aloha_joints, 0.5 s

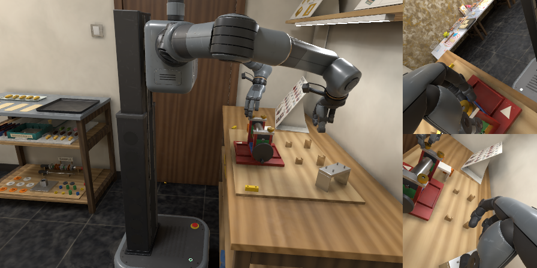R joints 71 78 -74 103 121 -51 -48, 570 -213 987, 0 1 -100, 26 97 1, 28, tips 18 16 108, 27 77 109, 6 44 75, -13 40 66. L joints 48 80 -61 132 109 -56 -57, 383 129 927, 0 0 -100, 31 95 0, 32, tips 16 -24 123, 25 -68 124, 6 -78 126, -13 -41 67. Torso joints 685. Base. Camera 215 -1068 1283, -4 93 -37, 100 6 4
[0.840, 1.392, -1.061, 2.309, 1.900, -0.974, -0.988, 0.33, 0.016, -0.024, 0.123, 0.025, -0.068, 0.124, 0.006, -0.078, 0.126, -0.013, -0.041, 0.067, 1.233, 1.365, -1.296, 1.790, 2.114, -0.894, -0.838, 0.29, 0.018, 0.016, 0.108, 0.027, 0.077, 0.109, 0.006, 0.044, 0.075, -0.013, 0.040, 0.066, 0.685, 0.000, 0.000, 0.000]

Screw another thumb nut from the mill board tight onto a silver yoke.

[0.892, 1.315, -1.110, 2.304, 1.838, -0.963, -0.899, 0.29, 0.016, -0.025, 0.123, 0.025, -0.069, 0.124, 0.006, -0.069, 0.125, -0.013, -0.040, 0.066, 1.235, 1.364, -1.296, 1.789, 2.113, -0.896, -0.836, 0.29, 0.017, 0.017, 0.108, 0.026, 0.076, 0.109, 0.006, 0.044, 0.075, -0.013, 0.040, 0.067, 0.684, 0.000, 0.000, 0.002]
